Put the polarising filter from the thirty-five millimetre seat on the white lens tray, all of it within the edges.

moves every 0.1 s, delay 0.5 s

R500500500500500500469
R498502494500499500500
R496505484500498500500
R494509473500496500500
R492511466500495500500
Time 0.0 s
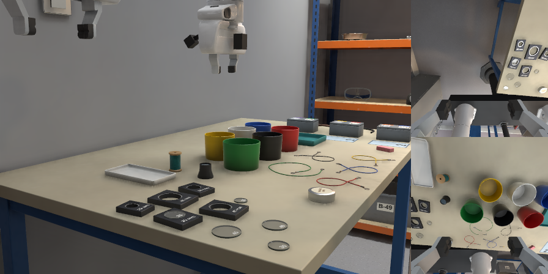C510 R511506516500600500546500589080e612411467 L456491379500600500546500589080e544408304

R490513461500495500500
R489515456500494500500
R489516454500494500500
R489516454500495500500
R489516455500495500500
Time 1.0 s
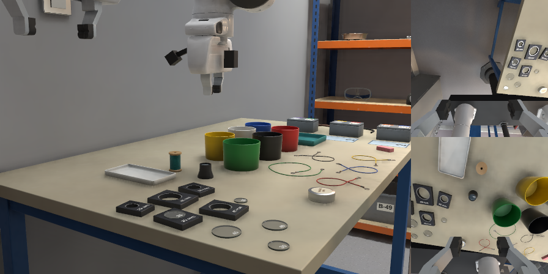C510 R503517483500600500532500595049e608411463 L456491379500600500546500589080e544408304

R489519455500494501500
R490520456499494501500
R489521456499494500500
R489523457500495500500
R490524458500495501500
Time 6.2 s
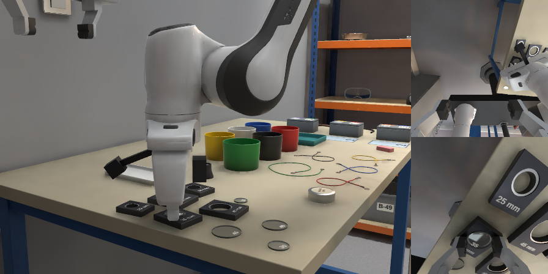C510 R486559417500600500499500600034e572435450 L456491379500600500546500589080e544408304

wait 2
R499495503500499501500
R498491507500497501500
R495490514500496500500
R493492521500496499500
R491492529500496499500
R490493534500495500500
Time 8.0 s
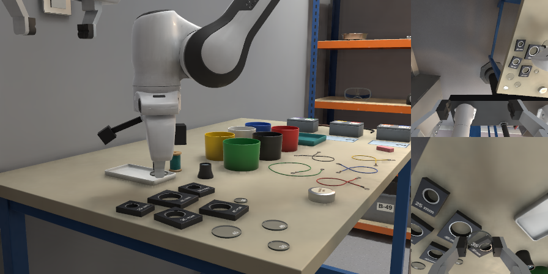C510 R476551450500600500482500598034e573434464 L456491379500600500546500589080e544408304

R494505520501496501500
R496506514500497501500
R498504508
hold
hold
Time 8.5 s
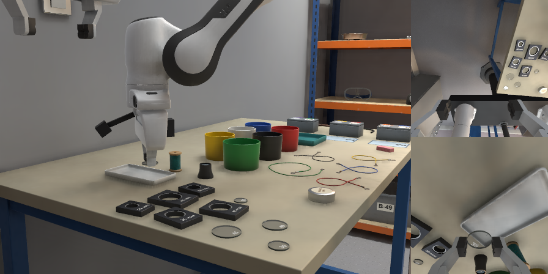C510 R469552473500600499472501596034e571439473 L456491379500600500546500589080e544408304

hold
R500508497
R499514494
R500514495
R500509499500499500500
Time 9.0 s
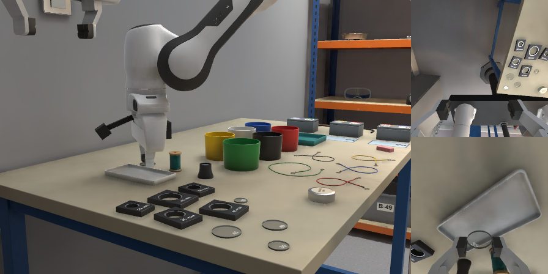C510 R467554480500600500468500595034e569442475 L456491379500600500546500589080e544408304

R500506500
R500504500
R500502500
R500502500
hold
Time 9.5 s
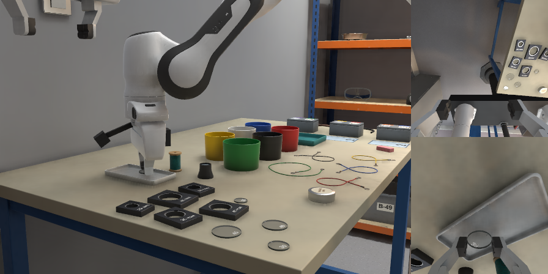C510 R467558478500600500468500595034e568444475 L456491379500600500546500589080e544408304

hold
R500501500500500500516
hold
hold
hold
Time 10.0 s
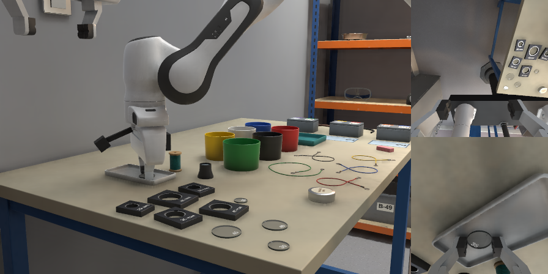C510 R467560478500600500468500595034e567446475 L456491379500600500546500589080e544408304

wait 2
R500495500
R501488500
R502478500
R504471499
R507466499
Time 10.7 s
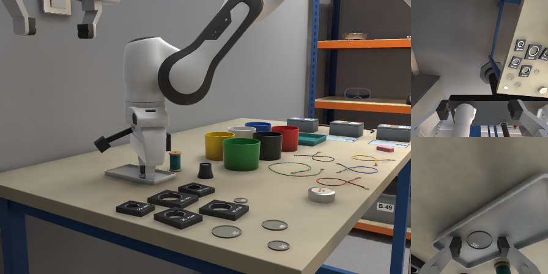C510 R467561478500600500468500595050e567446475 L456491379500600500546500589080e544408304

R511466498
R513469498
R513476498
R510485500
R505494500
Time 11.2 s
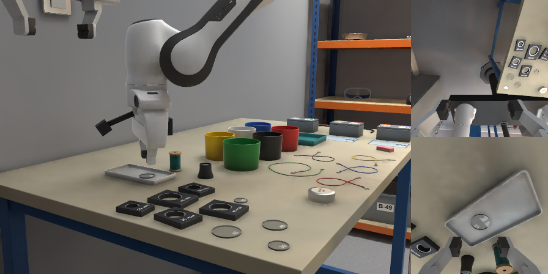C510 R468550478499600500468500595050e570440475 L456491379500600500546500589080e544408304

hold
hold
hold
hold
hold
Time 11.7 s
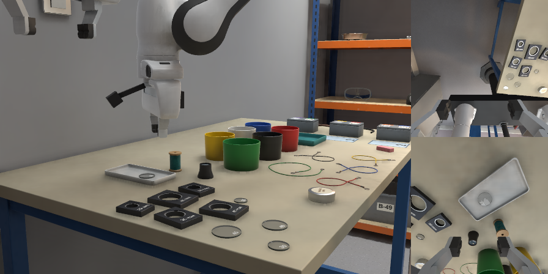C510 R475537477499600500468500595050e579430473 L456491379500600500546500589080e544408304

hold
hold
hold
hold
hold
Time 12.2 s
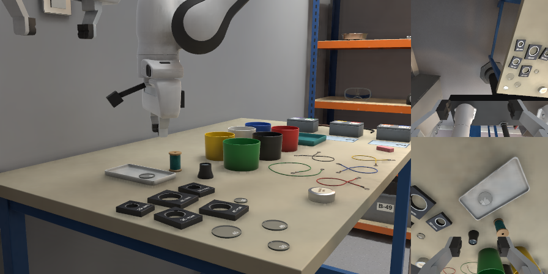C510 R475537477500600500468500595050e580430472 L456491379500600500546500589080e544408304

hold
hold
hold
hold
hold
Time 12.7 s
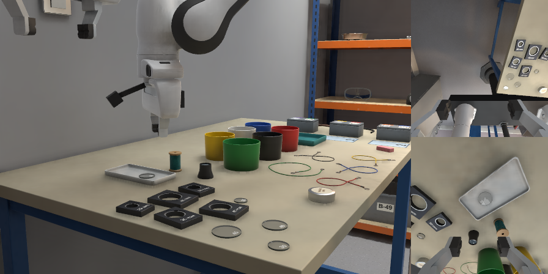C510 R475537477500600500468500595050e580430472 L456491379500600500546500589080e544408304

done
